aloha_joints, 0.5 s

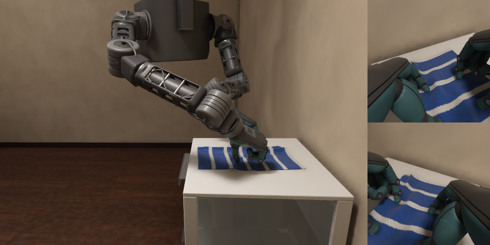R joints 66 24 -88 50 121 -52 -42, 617 -91 895, -31 21 -93, 57 82 0, 34, tips 15 13 124, 15 81 125, 6 44 75, -10 40 67. L joints 29 -2 -56 81 -18 -92 114, 550 -46 895, 30 -24 -92, -59 -81 2, 34, tips 14 -13 125, 15 -80 125, 6 -44 74, -10 -40 66. Torso joints 444. Base. Camera 1114 -579 1209, -84 46 -28, 49 87 -4
[0.510, -0.040, -0.975, 1.407, -0.320, -1.610, 1.991, 0.35, 0.014, -0.013, 0.125, 0.015, -0.080, 0.125, 0.006, -0.044, 0.074, -0.010, -0.040, 0.066, 1.152, 0.422, -1.528, 0.878, 2.120, -0.901, -0.739, 0.35, 0.015, 0.013, 0.124, 0.015, 0.081, 0.125, 0.006, 0.044, 0.075, -0.010, 0.040, 0.067, 0.444, 0.000, 0.000, 0.000]

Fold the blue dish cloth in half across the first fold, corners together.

[0.504, -0.039, -0.981, 1.401, -0.324, -1.610, 1.996, 0.25, 0.015, -0.020, 0.124, 0.015, -0.074, 0.125, 0.006, -0.044, 0.074, -0.010, -0.040, 0.066, 1.142, 0.424, -1.531, 0.884, 2.116, -0.893, -0.741, 0.26, 0.016, 0.020, 0.124, 0.015, 0.074, 0.125, 0.006, 0.043, 0.074, -0.010, 0.040, 0.067, 0.443, 0.000, 0.000, 0.000]
